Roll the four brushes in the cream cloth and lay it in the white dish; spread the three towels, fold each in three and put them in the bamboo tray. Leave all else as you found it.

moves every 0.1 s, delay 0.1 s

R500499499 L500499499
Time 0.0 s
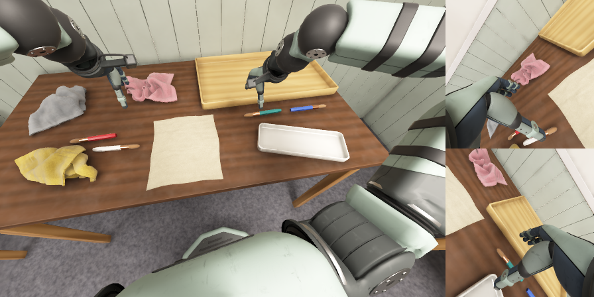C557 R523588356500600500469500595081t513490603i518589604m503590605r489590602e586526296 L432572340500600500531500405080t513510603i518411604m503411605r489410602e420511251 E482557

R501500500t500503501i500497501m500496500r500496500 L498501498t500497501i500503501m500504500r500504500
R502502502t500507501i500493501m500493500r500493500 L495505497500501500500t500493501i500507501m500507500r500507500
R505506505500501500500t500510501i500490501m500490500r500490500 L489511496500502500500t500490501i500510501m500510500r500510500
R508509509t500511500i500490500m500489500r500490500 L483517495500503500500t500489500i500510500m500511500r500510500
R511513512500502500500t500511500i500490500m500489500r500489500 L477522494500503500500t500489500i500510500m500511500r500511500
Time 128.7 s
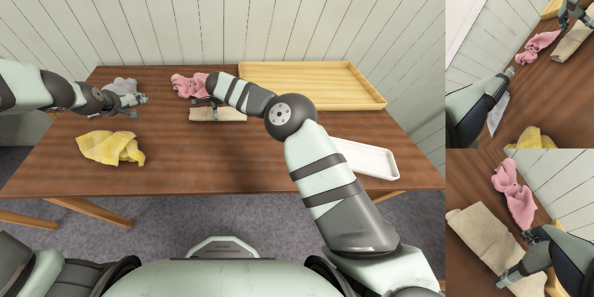C555 R491624386500600500495500600081t513489603i518589604m504590605r489590602e529556305 L427598349500600510500510400024t546413562i522380582m504371585r485378581e422509265 E500555

hold
hold
hold
R501500498
R501502498
R501504498
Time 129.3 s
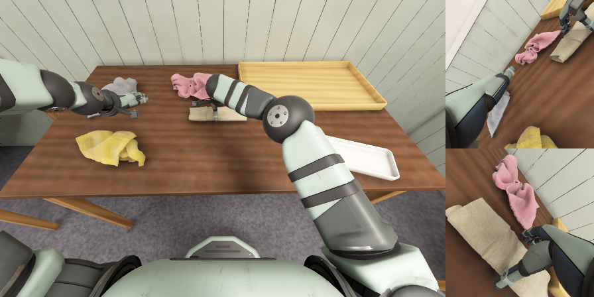C555 R491626386500600500495500600081t513489603i518589604m504590605r489590602e529557305 L427598349500600510500510400024t546413562i522380582m504371585r485378581e422509265 E500555

R501504499
R501504499
R501504498
R501505498
R502505499
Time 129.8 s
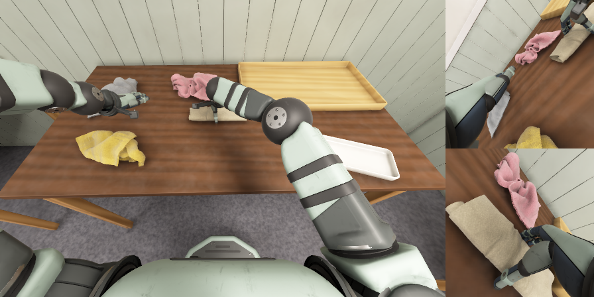C555 R491628385500600500495500600081t513489603i518589604m504590605r489590602e529558305 L427598349500600510500510400024t546413562i522380582m504371585r485378581e422509265 E500555

R502503499
R501499498
hold
hold
hold
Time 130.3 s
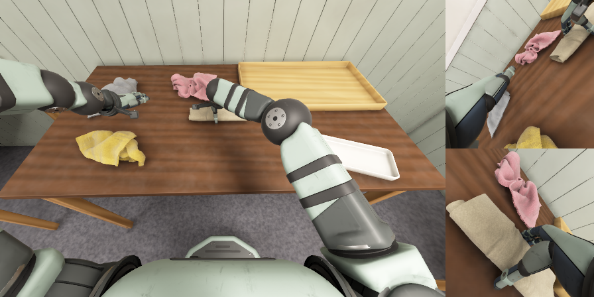C555 R491628386500600500495500600081t513489603i518589604m504590605r489590602e529559305 L427598349500600510500510400024t546413562i522380582m504371585r485378581e422509265 E500555

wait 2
R502499499t500504501i500493501m500497499r500498500
R502498499t500507501i500490501m500494499r500494500
Rt500510501i500488501m500491500r500491500
Rt500511500i500489500m500490500r500490500
Ri500489500m500489500r500490500
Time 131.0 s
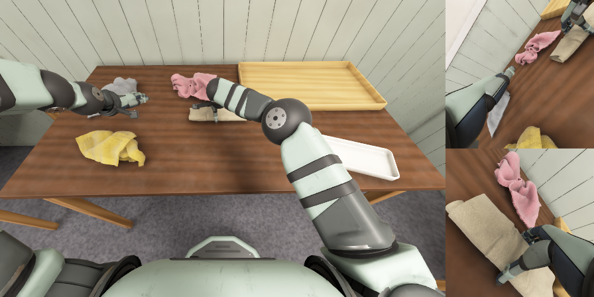C555 R491628386500600500495500600073t513495604i518579605m504582605r489582602e529558305 L427598349500600510500510400024t546413562i522380582m504371585r485378581e422509265 E500555

Rt500495499i500499500m500489500r500490500
Rm500489500r500489500
Rm500488500r500489500
Rm500488500r500488500
Rt499502500i500498500r500492500
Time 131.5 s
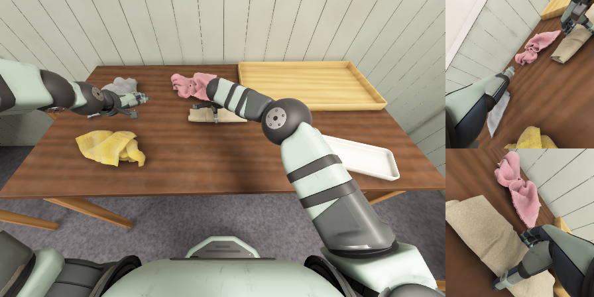C555 R491628386500600500495500600074t514486602i518578605m503568606r489567603e529558305 L427598349500600510500510400024t546413562i522380582m504371585r485378581e422509265 E500555

Rt499508502i500495500m500500499r500500499
Rt499515505i500492501m500500499r500501499
Rt499517505i500491500m500496499r500497499
hold
hold
